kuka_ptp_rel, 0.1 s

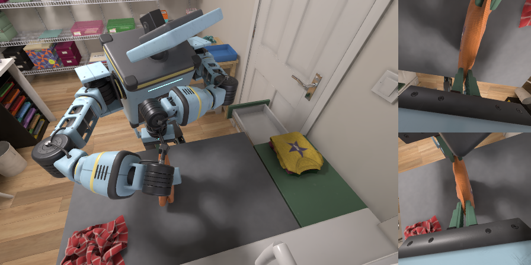R joints 121 39 -87 81 -60 106 -107, 492 -208 974, -48 20 -86, 40 91 -2, 7. L joints 122 -13 -82 80 97 -99 70, 376 -154 973, -9 2 -100, -41 -91 2, 8. Torso joints 385. Base. Camera 828 -302 1553, -55 41 -73, 59 81 0

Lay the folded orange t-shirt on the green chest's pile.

R: PTP_REL {A1 1.04, A2 -0.22, A3 0.12, A4 -0.54, A5 0.78, A6 0.27, A7 0.81}
R: GRIP(6.7)
L: PTP_REL {A1 2.19, A2 0.30, A3 -0.52, A4 -0.66, A5 2.19, A6 0.09, A7 -1.64}
L: GRIP(7.2)
